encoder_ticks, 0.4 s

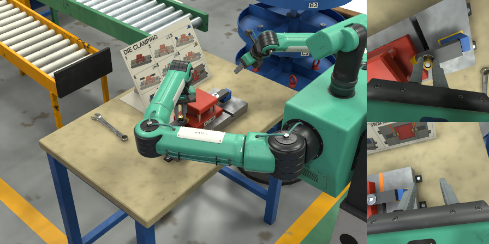R joints 71 59 -68 120 -126 81 61, 614 -283 155, 58 -1 -82, -3 -100 -1, 47. L joints 85 28 -85 93 -95 93 -149, 615 100 114, 0 1 -100, 54 84 1, 18. Torso joints 656. Base. Camera -400 1186 1245, 53 -58 -62, -74 -67 -1
2854,2717,1271,3412,610,2969,2738,47,3016,2371,1082,3102,971,3107,352,18,656,0,0,2048

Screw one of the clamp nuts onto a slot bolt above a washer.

2854,2718,1271,3413,610,2969,2739,47,3014,2371,1081,3103,969,3106,353,29,656,0,0,2048
